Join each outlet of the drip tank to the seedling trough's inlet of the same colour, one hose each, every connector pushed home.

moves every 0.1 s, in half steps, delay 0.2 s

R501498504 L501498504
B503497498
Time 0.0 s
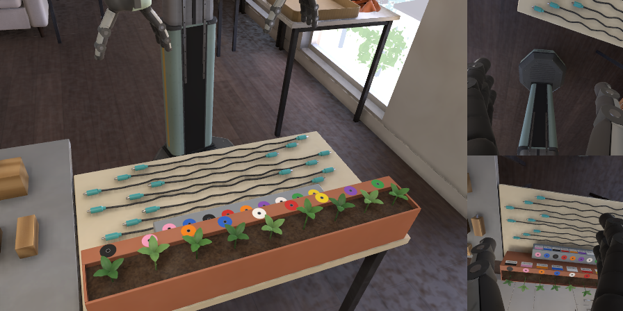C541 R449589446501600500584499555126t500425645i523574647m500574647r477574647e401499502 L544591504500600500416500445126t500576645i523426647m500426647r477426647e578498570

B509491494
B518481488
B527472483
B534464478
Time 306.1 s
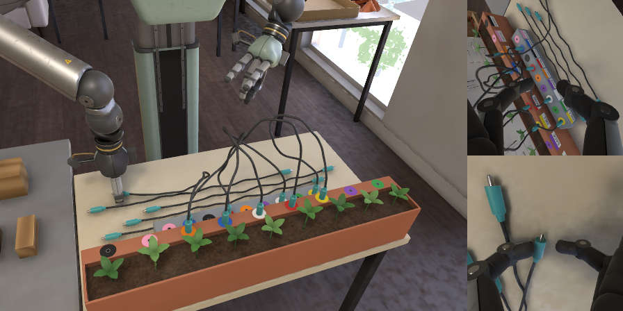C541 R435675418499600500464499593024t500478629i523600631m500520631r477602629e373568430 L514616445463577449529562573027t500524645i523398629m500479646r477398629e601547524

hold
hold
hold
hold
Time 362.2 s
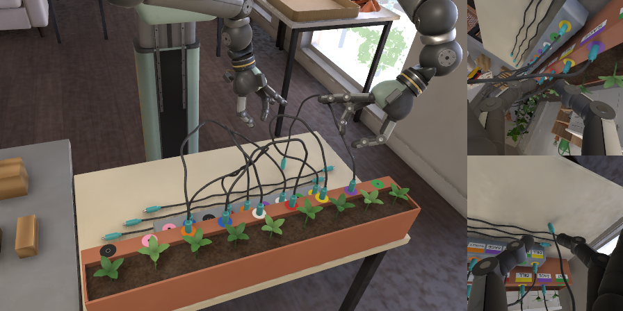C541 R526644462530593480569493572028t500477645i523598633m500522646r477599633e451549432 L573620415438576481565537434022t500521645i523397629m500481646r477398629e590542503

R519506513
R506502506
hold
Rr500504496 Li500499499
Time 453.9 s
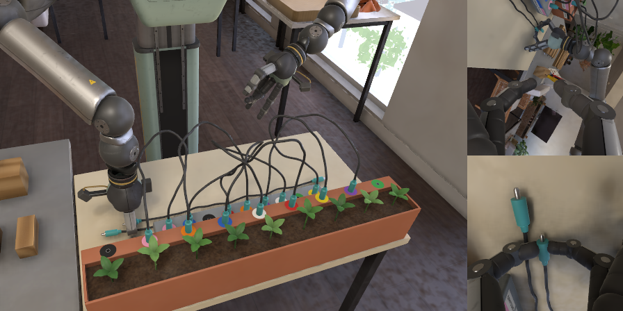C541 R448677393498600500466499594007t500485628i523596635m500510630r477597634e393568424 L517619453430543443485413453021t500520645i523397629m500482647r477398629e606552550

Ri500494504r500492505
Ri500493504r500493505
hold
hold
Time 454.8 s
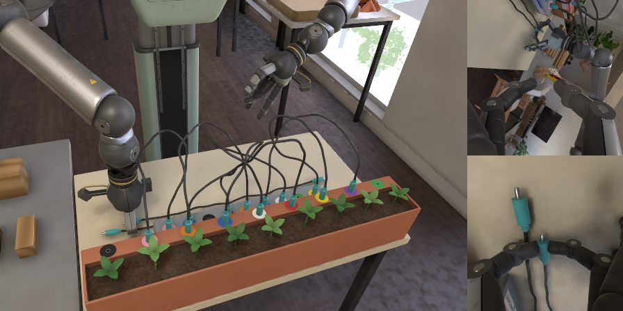C541 R448677394498600501466498594007t500485628i523591638m500510630r477594637e394568424 L517619453430543443485413453023t500521645i523397629m500480647r477398629e606552550

R514480507t500517489i500493504r500497502 L483498507e500508494
R526480516i500494503r500495503 L480496508e499508491
R529482527i500494503r500495503 L476496508e500510489
R519478543 L471496511e501512490
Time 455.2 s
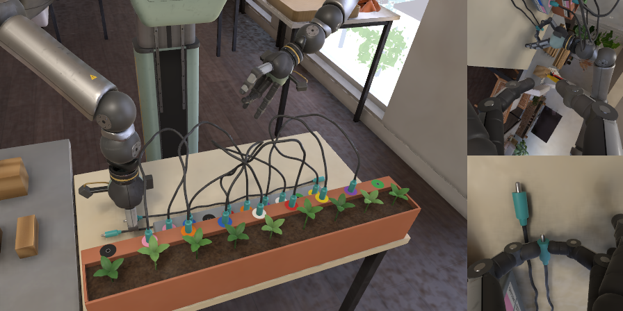C541 R450674394498600500466499594006t500486628i523583642m500510630r477589640e394567423 L514619454430543443485413453026t500523645i523397629m500479647r477398629e606554549

R502476556 L467496510e501514485
R484472569i500498501r500498501 L463496510e500516481
R475470572501498498500 L461498509e497518478
R482468568504494495500 L463498508e497516478
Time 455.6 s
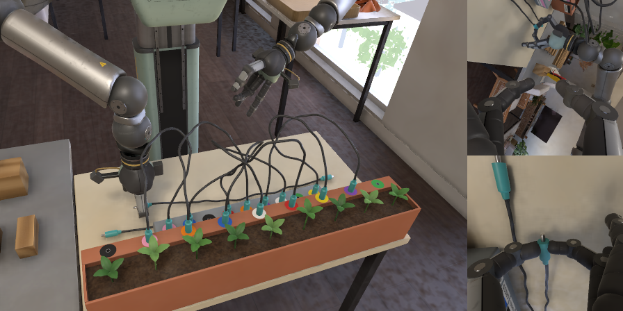C541 R453669404498600500466500594006t500486628i523579644m500510630r477584642e390565424 L508619455430543443485413453026t500523645i523397629m500479647r477398629e606557547

R493470563506488494500r500498501 L466502507
R508474556509480493500 L470504502
R521482550512474489500 L471508498
R528480546515470488500 L473510497
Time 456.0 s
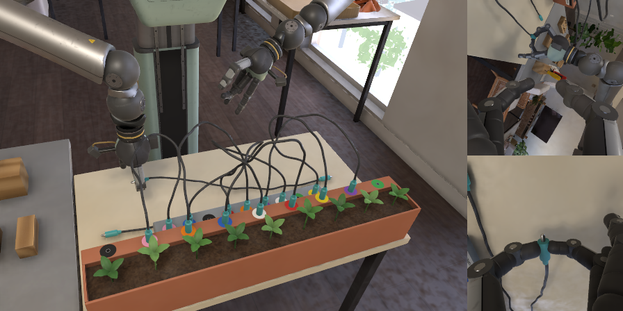C541 R450663417501600502461499592006t500486628i523578645m500510630r477583643e383562426 L501619456430543443485413453026t500523645i523397629m500479647r477398629e606560543

R527480543515470488500 L476512496
R529478544514470486500 L477514492
R532476543514470486500 L478516490
R534472535515470486500 L481516489
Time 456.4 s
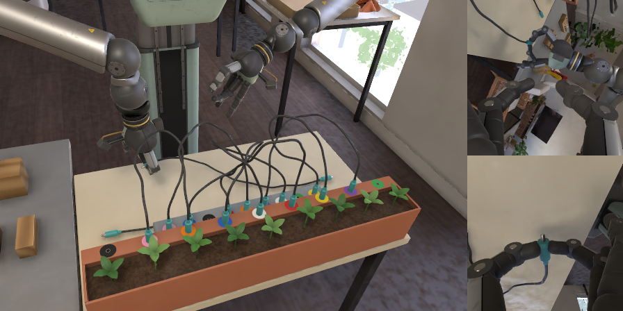C541 R456659429509599514440494580006t500486628i523578645m500510630r477582644e382562426 L495622455430543444485413453026t500523645i523397629m500479647r477398629e604563534

R536466530515468486500 L482516490
R537460521515470488500 L484514490
R542452519515470486500 L484514492
R541452517514470486500 L487512493
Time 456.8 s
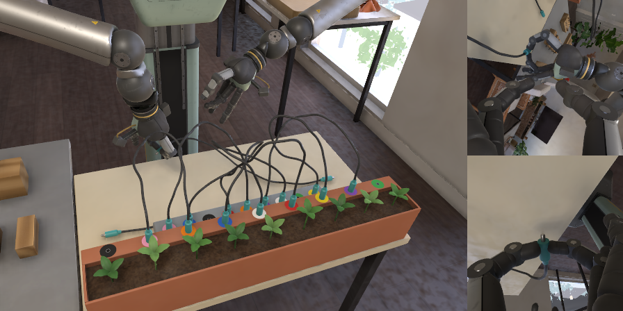C541 R464652436514595527422494563006t500486628i523578645m500510630r477582644e385560425 L491625452430543443485413453026t500523645i523397629m500479647r477398629e602565527

R539454516513470488500e539476492 L489510494
R539454516513472488500 L491508497
R536460513512474489500 L492506497
R524470511509482493500 L494504498
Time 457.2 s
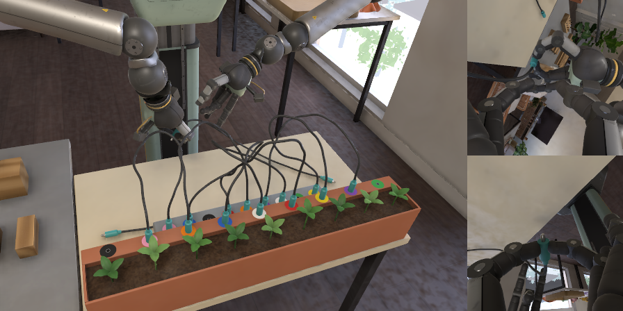C541 R473642440515590540410496543006t500486628i523578645m500510630r477582644e392556423 L488628450430543443485413453026t500523645i523397629m500479647r477398629e601567523

R514482507505490493500
R505492504503496497500 L497500501
hold
R497500501500500500500
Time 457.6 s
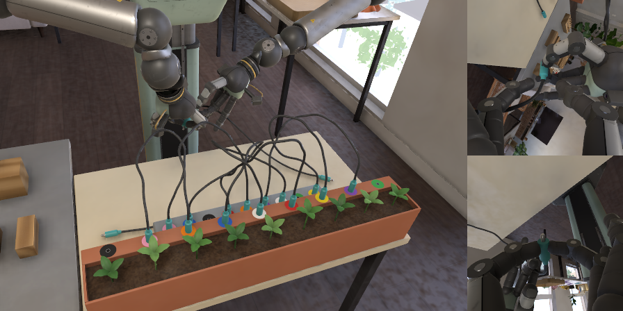C541 R478637442515587546405499532006t500486628i523578645m500510630r477582644e396554423 L488629450430543443485413453026t500523645i523397629m500479647r477398629e600568522

hold
hold
hold
hold
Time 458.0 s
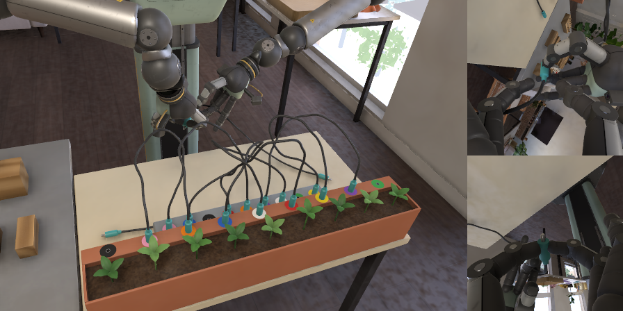C541 R478637442515587547405499532006t500486628i523578645m500510630r477582644e396554423 L487629450430543443485413453026t500523645i523397629m500479647r477398629e600568522

L489506496e495502483
L481512489499502502500e487508470
L474516484e483514464
L472514484e479516463
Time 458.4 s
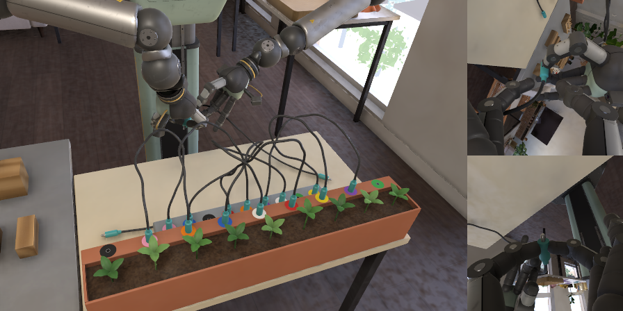C541 R478637442515587547405499532006t500486628i523578645m500510630r477582644e396555423 L487630449430543443485413453026t500523645i523397629m500479647r477398629e600568521

L479510488e486512474
L486506493e490508481
L492502497e493504489
L497500501e498500495
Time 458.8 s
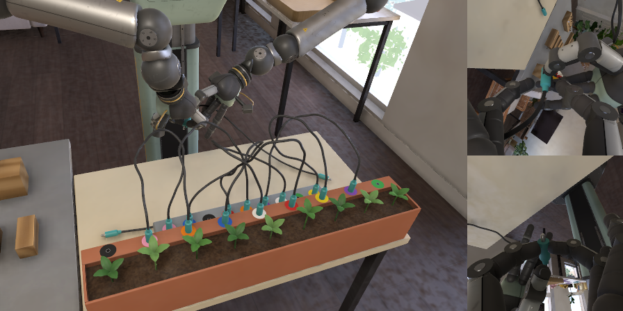C541 R478637441515587547405499532006t500486628i523578645m500510630r477582644e396554423 L482633445429542444485413453026t500523645i523397629m500479647r477398629e596571514

hold
hold
hold
hold
